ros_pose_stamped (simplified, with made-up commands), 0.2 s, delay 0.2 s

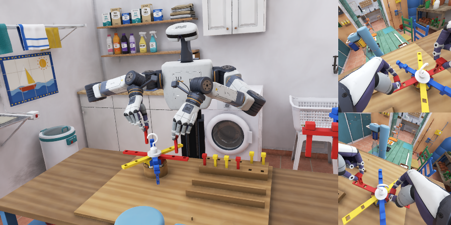R 603 -154 208, 10 33 -94, 96 -27 0, 6, tips 15 31 124, 16 59 125, 7 45 63, -10 42 56, -22 42 51. L 656 -21 187, -10 -33 -94, -96 28 0, 6, tips 15 -30 124, 16 -59 125, 7 -45 64, -10 -42 56, -22 -42 51. Base. Camera 1635 104 570, -95 -14 -28, -12 99 -8
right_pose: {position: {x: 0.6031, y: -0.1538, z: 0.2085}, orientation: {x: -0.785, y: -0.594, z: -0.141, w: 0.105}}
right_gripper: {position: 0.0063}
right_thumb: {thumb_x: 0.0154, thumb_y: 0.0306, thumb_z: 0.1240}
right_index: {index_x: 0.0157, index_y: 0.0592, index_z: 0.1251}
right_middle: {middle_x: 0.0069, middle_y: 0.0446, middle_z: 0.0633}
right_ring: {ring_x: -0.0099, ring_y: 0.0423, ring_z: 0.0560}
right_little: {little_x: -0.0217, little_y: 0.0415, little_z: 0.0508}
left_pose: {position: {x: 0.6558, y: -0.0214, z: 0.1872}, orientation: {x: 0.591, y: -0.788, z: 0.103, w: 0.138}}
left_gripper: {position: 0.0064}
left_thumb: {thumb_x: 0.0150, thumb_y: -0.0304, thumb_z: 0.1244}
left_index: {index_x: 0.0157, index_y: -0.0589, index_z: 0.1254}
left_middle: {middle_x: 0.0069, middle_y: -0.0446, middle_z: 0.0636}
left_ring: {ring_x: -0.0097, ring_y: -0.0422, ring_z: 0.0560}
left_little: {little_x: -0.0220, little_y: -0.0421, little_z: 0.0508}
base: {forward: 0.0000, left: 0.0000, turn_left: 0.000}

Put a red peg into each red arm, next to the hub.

right_pose: {position: {x: 0.6054, y: -0.2025, z: 0.1819}, orientation: {x: -0.788, y: -0.592, z: -0.139, w: 0.102}}
right_gripper: {position: 0.0000}
right_thumb: {thumb_x: 0.0162, thumb_y: 0.0441, thumb_z: 0.1200}
right_index: {index_x: 0.0177, index_y: 0.0453, index_z: 0.1201}
right_middle: {middle_x: 0.0069, middle_y: 0.0446, middle_z: 0.0632}
right_ring: {ring_x: -0.0100, ring_y: 0.0422, ring_z: 0.0561}
right_little: {little_x: -0.0211, little_y: 0.0411, little_z: 0.0511}
left_pose: {position: {x: 0.6544, y: -0.0366, z: 0.1804}, orientation: {x: 0.590, y: -0.788, z: 0.105, w: 0.138}}
left_gripper: {position: 0.0000}
left_thumb: {thumb_x: 0.0169, thumb_y: -0.0461, thumb_z: 0.1197}
left_index: {index_x: 0.0181, index_y: -0.0443, index_z: 0.1199}
left_middle: {middle_x: 0.0068, middle_y: -0.0446, middle_z: 0.0635}
left_ring: {ring_x: -0.0098, ring_y: -0.0420, ring_z: 0.0565}
left_little: {little_x: -0.0216, little_y: -0.0417, little_z: 0.0513}
base: {forward: 0.0001, left: 0.0000, turn_left: 0.000}
